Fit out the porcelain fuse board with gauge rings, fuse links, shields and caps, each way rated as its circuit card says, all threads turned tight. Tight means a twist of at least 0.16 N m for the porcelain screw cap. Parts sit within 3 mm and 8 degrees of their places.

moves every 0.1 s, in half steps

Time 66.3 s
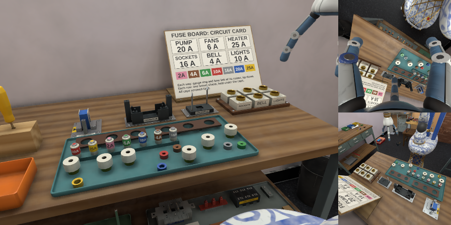C525 R584527370501600501403501474142t500418647i571541647m429541647e550446297

hold
R500494500
R500480500e500482500
R500464500e500464500
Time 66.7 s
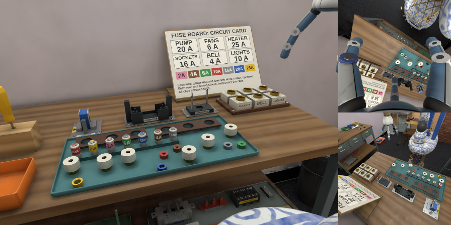C525 R584525370501600501403501474142t500418647i571541647m429541647e550445296

R500452500e500454500
R500448500e500456498
R500450500e502456498
R500456500e500456500
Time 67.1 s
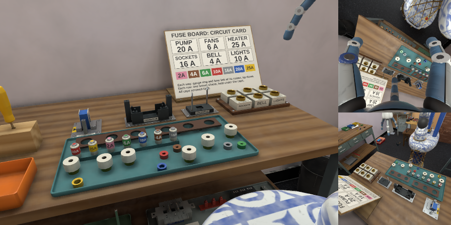C525 R584515370501600501403501474142t500418647i571541647m429541647e550436296

R502462500e498456502
R500470500e499458504
hold
hold
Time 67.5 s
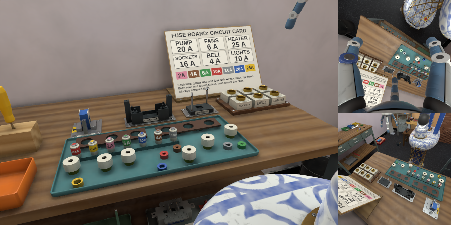C525 R584509369501600500403501474142t500418647i571541647m429541647e550428297

hold
hold
hold
R500498500
B504493500
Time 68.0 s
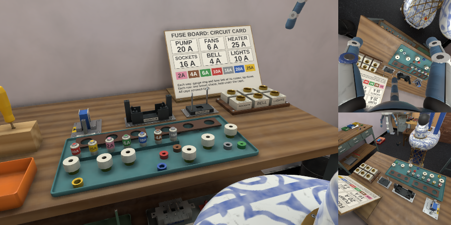C525 R584509370501600501403501474142t500418647i571541647m429541647e550428297

B511482499
B519470498
B525460496
B530452496
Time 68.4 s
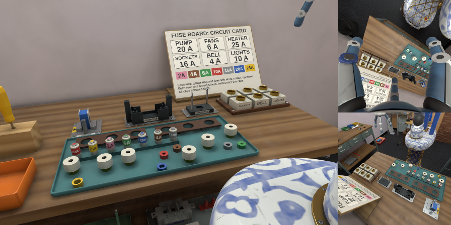C525 R596509381501600501403501475142t500418647i571541647m429541647e559428306

B532449496
B532448496
B530451496
B527457497
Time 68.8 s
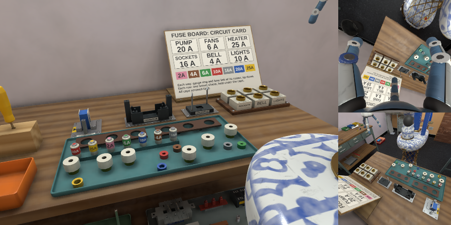C525 R612509397501600500403501476142t500418647i571541647m429541647e576428324

B521466498
B514478498
hold
hold
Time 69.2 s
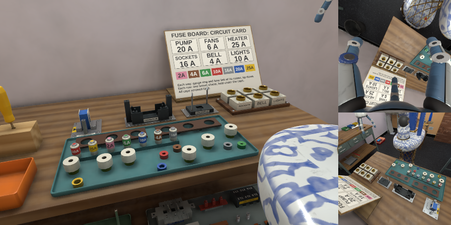C525 R621509405500600500403501477142t500418647i571541647m429541647e585428333

hold
hold
hold
hold
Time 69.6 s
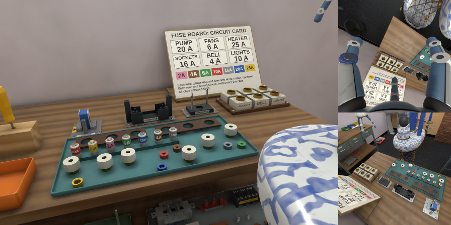C525 R621509405501600500403501477142t500418647i571541647m429541647e585428333

hold
hold
R478508495500494500500t500503500i497498500m503499500
R454518488498490500500t500509500i492496500m507496500
